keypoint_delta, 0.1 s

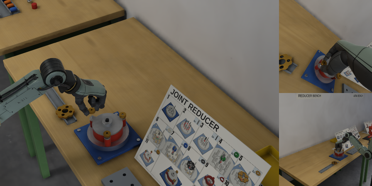R -172 1038 1108, 0 100 0, 85 0 53, 9, tips 19 36 149, 21 76 150, 8 54 76, -14 51 67. Base. Camera 1975, 0 66 76, 100 0 0

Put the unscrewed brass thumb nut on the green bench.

R500496500508501505492501495t502513496i502488497m500500501r500499500
